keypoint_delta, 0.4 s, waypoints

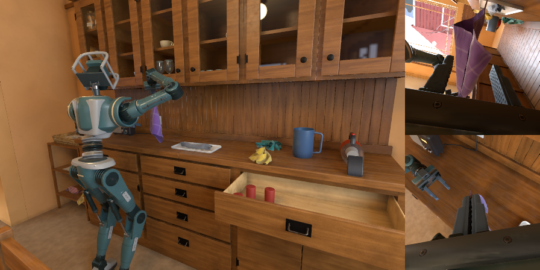R -369 14 1658, -18 64 75, 95 -9 31, 2. L -544 263 1778, 82 8 -56, 56 -1 83, 56. Base. Camera 599, -1 20 98, 100 3 0

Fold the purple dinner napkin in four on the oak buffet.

R495495502506506497517512491 L500500501 B500500500
